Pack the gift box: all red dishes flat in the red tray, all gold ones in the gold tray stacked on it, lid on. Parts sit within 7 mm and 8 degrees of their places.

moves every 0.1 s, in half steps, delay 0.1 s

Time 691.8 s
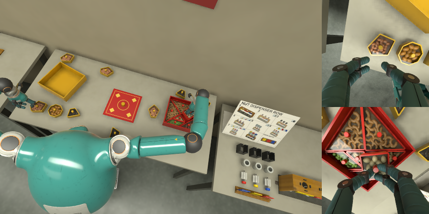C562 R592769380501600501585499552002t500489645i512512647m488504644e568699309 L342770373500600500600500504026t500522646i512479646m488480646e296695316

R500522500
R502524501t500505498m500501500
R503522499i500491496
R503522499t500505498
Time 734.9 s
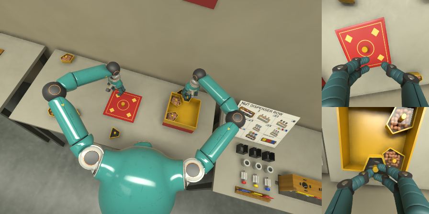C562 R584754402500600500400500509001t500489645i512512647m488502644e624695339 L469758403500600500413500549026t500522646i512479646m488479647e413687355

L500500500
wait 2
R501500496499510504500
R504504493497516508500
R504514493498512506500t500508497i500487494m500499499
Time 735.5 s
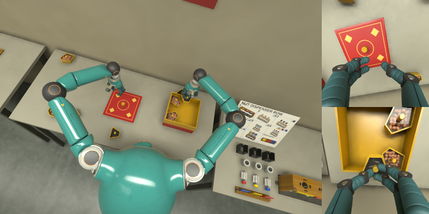C562 R584754402498600499401498513001t500489645i512512647m488502644e625695339 L469758403500600500413500549026t500522646i512479646m488479647e413687355

R501524498
R499526504
R500522506e497502503
R501522504t500509496i500486494
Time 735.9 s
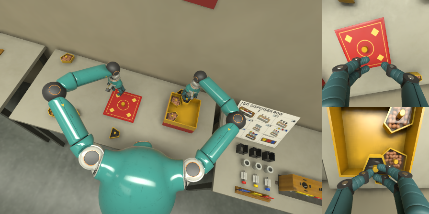C562 R584759402496600499401496517001t500489645i512512647m488501643e626697339 L469758403500600500413500549026t500522646i512479646m488479647e413687355

R499524502
R500526500
R499526502t500509497
R499522504
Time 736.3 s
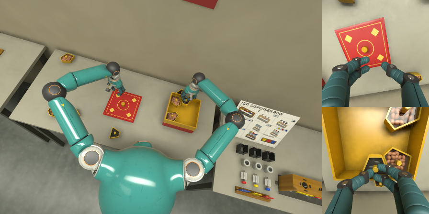C562 R584765402496600499401496517001t500489645i512512647m488501643e626699340 L469758403500600500413500549026t500522646i512479646m488479647e413687355

R499520504
R497516501
R497512501t500508497i500488495
R500506500t500507497m500501501
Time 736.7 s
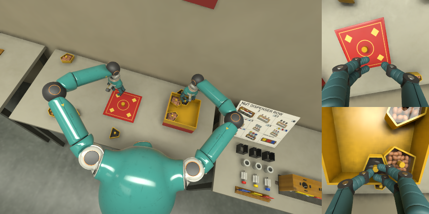C562 R584768403496600499401496517001t500489645i512512647m488501643e625701341 L469758403500600500413500549026t500522646i512479646m488479647e413687355

R500504500t500506497
Rt500506498i500489496m500502501
Rt500505498
Ri500488495
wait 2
R500502500t500503499i500494498
R500504500t500501500i500500501
R500502500t500499500i500502500m500502500
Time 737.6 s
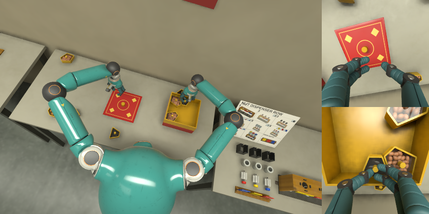C562 R584769403496600499401496517004t500488645i512513648m488504644e625701341 L469758403500600500413500549026t500522646i512479646m488479647e413687355

R500498500t500497500i500503500m500503500
R500492500t500496500i500503499m500504500
R499480502t500491500i500507499m500511501
R501466511502502501500m500513502
R501458523502504501500m500511502
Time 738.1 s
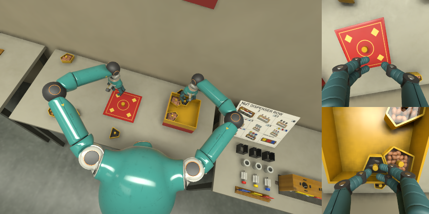C562 R584766403496600499401496517016t500481645i512518646m488511644e625701341 L469758403500600500413500549026t500522646i512479646m488479647e413687355

R499470548501510498500m500507501
R499488573499514496500m500504501e441502544
R498512588499516496500e425516553 Le502494501
R498532590502516494500e417532553
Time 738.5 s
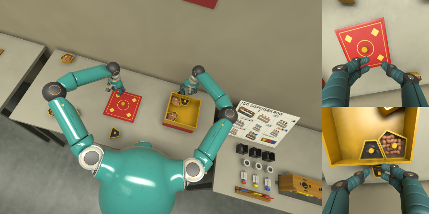C562 R584761415497600499403497525025t500478645i512521646m488520646e618700346 L469758403500600500413500549026t500522646i512479646m488479647e413687355

R499552571504514495500e430546544
R500564551503510497500e446546530
R502566526
R501554511
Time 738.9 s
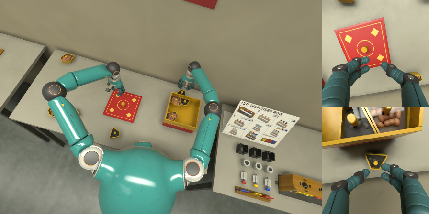C562 R584773429499600500406499533026t500478645i512521646m488520646e603708356 L469758403500600500413500549026t500522646i512479646m488479647e414686355

R499534502
R500518500
R500506500
hold
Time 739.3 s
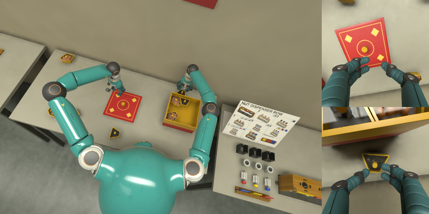C562 R584779429500600500406499533026t500478645i512521646m488520646e601713357 L469758403500600500413500549026t500522646i512479646m488479647e414686354

hold
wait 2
R500504500t500505500i500496500m500496500
R501510498
R501518498t500505500i500496500m500495500
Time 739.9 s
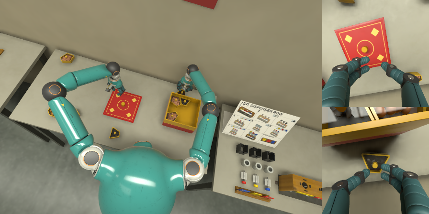C562 R584780429500600500406499533022t500480645i512520646m488519646e602713357 L469758403500600500413500549026t500522646i512479646m488479647e414686354

R501522498t500505500i500496500m500496500
R501522498498500499500t500505500i500496500m500496500
R500514500t500505500i500496500m500495500
R500506500t500504500i500496500m500495500
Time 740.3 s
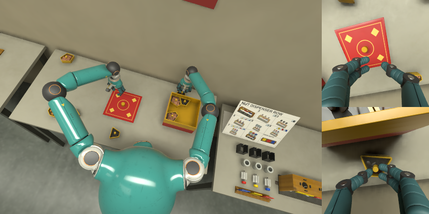C562 R584784429500600500406500533011t500486645i512515646m488514646e602715357 L469758403500600500413500549026t500522646i512479646m488479647e414686354

R500502500t500501500i500499500
Rt500509496i500493498m500494498
Rt500518491i500486494m500489494
Rt500519490i500484493m500488494
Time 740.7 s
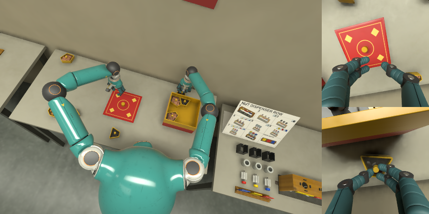C562 R584784429500600500406500533004t500490645i512514647m488507645e601716357 L469758403500600500413500549026t500522646i512479646m488479647e414686354

Rt500514492i500485493m500493496
R500496500t500513494i500483494m500497499
R500486500t500512495i500484494
R500466500m500499500
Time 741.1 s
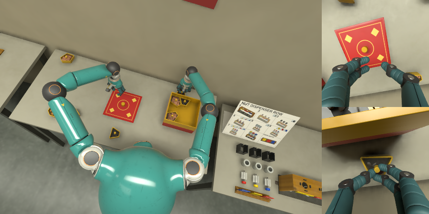C562 R584784429500600499406500533000t500492644i512515647m488501642e601716357 L469758403500600500413500549026t500522646i512479646m488479647e414686354

R499444502t500511495
R499424502t500509496i500486495m500499500
R500416500t500508496i500487495m500500501e496452494
R499414496t500507497i500488496m500501501
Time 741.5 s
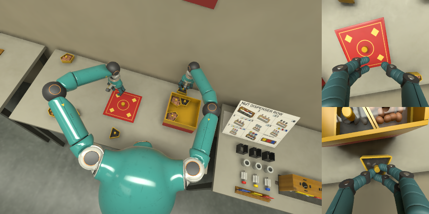C562 R584771429500600500406500533000t500492644i512515647m488502643e601711357 L469758403500600500413500549026t500522646i512479646m488479647e414686354

R498418487t500506497
R495436465500496500500t500505498i500489496m500501500
R494456443500494500500t500504498i500490496m500502500
R492476422500492500500e573464452
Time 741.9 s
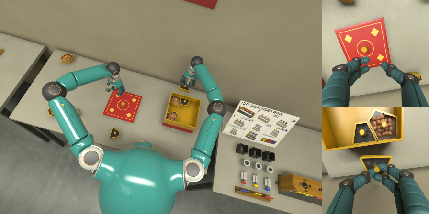C562 R583754422500600500405500531000t500492645i512515647m488503643e608699351 L469758403500600500413500549026t500522646i512479646m488479647e413686354

R487492405497490501500i500489496m500502501e572470448
R484498396497490501500i500488495m500501500e569474445
R485500394497490501500t500507497i500487495m500499500
R487502394497488501500
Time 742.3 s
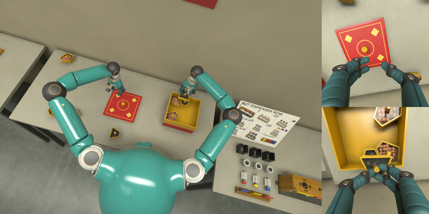C562 R580753401500600500403500524001t500491645i512514647m488504644e623693340 L469758403500600500413500549026t500522646i512479646m488479647e414687355

R485498394499488502500t500508497i500487495
R484500396497490501500m500499500
R486500403497490501500e533486456
R489500418497490501500t500507497i500488496
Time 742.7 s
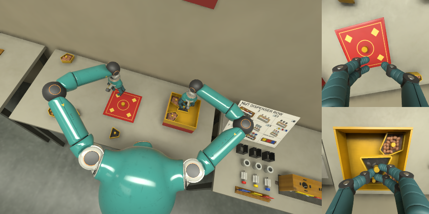C562 R577753378500600501401500516001t500491645i512514647m488503644e633691329 L469758403500600500413500549026t500522646i512479646m488479647e413686354

R491500438498492499500t500506498i500489496
R494502462t500505498m500501500
R496502482i500490496
Rt500504498m500502500
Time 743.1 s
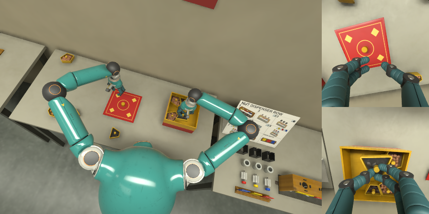C562 R576753369501600500401501512001t500491645i512514647m488504644e635690325 L469758403500600500413500549026t500522646i512479646m488479647e414686354

R501500498499500502500m500502501
hold
Rt500506498i500489496m500499500
Ri500488495
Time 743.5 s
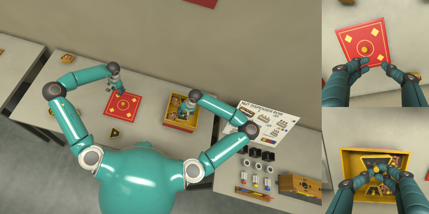C562 R576754369500600500401500512002t500490645i512514647m488505645e636690324 L469758403500600500413500549026t500522646i512479646m488479647e414686354

Rt500507497
hold
Rt500506498i500490496
Rt500505498
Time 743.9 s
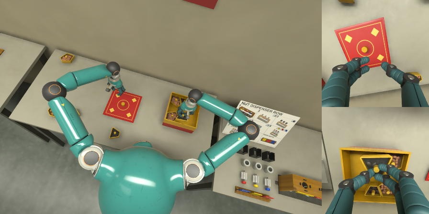C562 R576754369500600500401500512002t500490645i512514647m488504644e636690324 L469758403500600500413500549026t500522646i512479646m488479647e414686354

R506504502499508502500m500501500
R510510501497514503500
R509518499497510503500t500505498
R504524499
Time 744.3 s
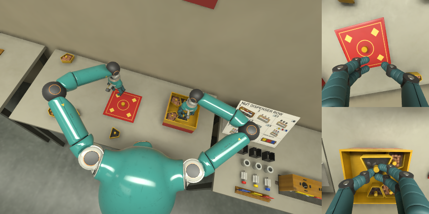C562 R577755369498600499402499518002t500490645i512514647m488505644e636691324 L469758403500600500413500549026t500522646i512479646m488479647e414686354

R499526496
R498522493
R499522496
R501524498
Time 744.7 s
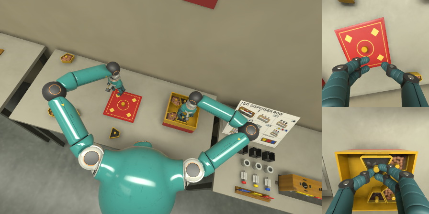C562 R577761368498600498402498519002t500490645i512514647m488505644e637693324 L469758403500600500413500549026t500522646i512479646m488479647e414686354

R498526499
R496526499
R496522499
R496520499e496498505
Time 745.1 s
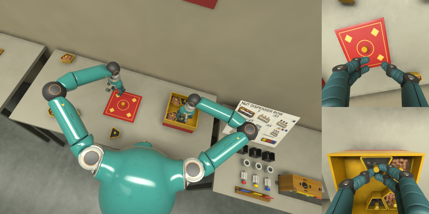C562 R576766368498600498402498519002t500490645i512514647m488505644e637695325 L469758403500600500413500549026t500522646i512479646m488479647e414686354

R498516499e497498503
R498510499
R500506500
R500506500
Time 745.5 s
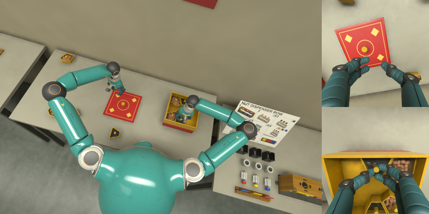C562 R576769368498600498402498519002t500490645i512514647m488505644e637695326 L469758403500600500413500549026t500522646i512479646m488479647e414686354

R500502500
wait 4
R500502500t500503499i500494498
R500504500t500499500i500499500
R500502500t500498500i500502500m500502500
R500498500t500497500i500503500m500503500
R500494500t500496500i500504500m500505500
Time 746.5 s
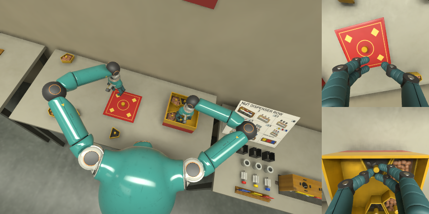C562 R576769368498600498402498519005t500489645i512515647m488506644e637695326 L469758403500600500413500549026t500522646i512479646m488479647e414686354

R500486500t500491500i500508500m500510501
R496472499500502500500t500491500i500506500m500511502
R488460498500504500500i500502500m500509502
R468462494500510500500m500506501
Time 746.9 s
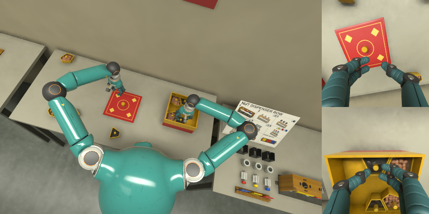C562 R575765367498600498402498520022t500480645i512522647m488516645e637694326 L469758403500600500413500549026t500522646i512479646m488479647e414686354

R449474489500516500500
R430488483501522498500
R418496481501528498500e451480547
R410500479500530500500
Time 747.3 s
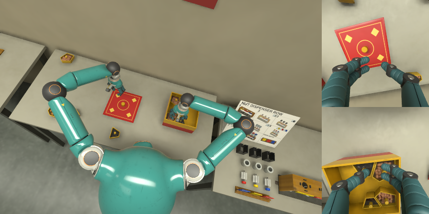C562 R561760364498600499406499535026t500478645i512521647m488520646e628690333 L469758403500600500413500549026t500522646i512479646m488479647e414686354

R408500478500530500500m500501501
R406498477500530500500
R406500477500532500500e422480546
R406500477500532500500
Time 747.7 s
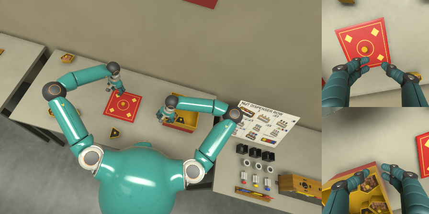C562 R541760359499600499417499556026t500478645i512521647m488521647e613687344 L469758403500600500413500549026t500522646i512479646m488479647e414686354

R406500477500532500500
R408500478500530500500
R408500480500530500500e410484525
R406500479500530500500e403484518
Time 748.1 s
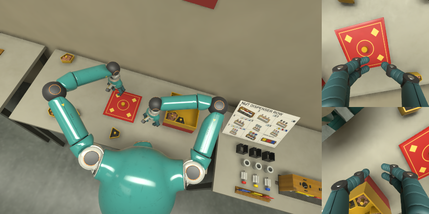C562 R523760355499600500429500571026t500478645i512521647m488521647e598684350 L469758403500600500413500549026t500522646i512479646m488479647e414686355

R406502477500532500500e405488513
R408506478502532501500e403490506
R408518478502530501500
R408532478500530500500
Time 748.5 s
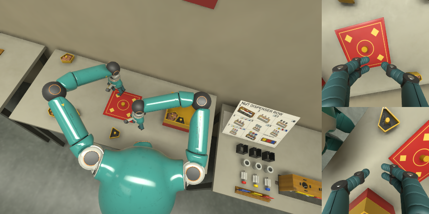C562 R503761351500600500448500585026t500478645i512521647m488521647e577681354 L469758403500600500413500549026t500522646i512479646m488479647e414686354

R408546478500530500500
R410554479502530501500
R414556480502528501500e403528487
R428550482502522501500e419526484
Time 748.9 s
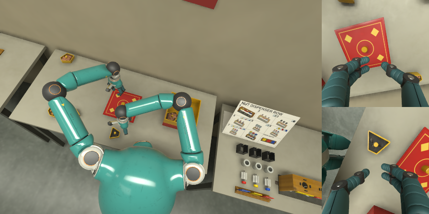C562 R480773345500600500471500596026t500478645i512521647m488521647e550688353 L469758403500600500413500549026t500522646i512479646m488479647e414686355

R445540488502518501500e441526487
R466522493499512502500e467514491
R485514495e484510497
Re496500499
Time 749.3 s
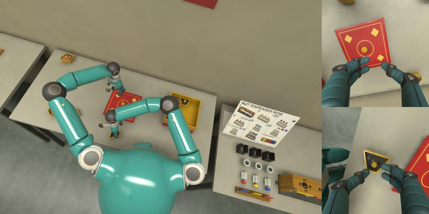C562 R472779344500600500480500598026t500478645i512521647m488521647e541692351 L469758403500600500413500549026t500522646i512479646m488479647e414686355

R500500500502500501500
hold
hold
R500500500
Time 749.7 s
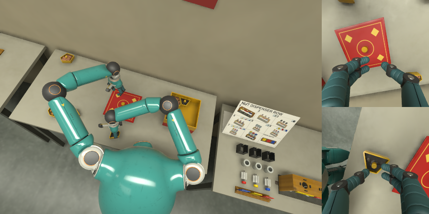C562 R472779344500600501480499598026t500478645i512521647m488521647e540691351 L469758403500600500413500549026t500522646i512479646m488479647e413687354

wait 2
R501504498t500505500i500494500m500494500
R501510496
R501518496498500499500t500505500i500494500m500494500
R501524496t500505500i500494500m500494500
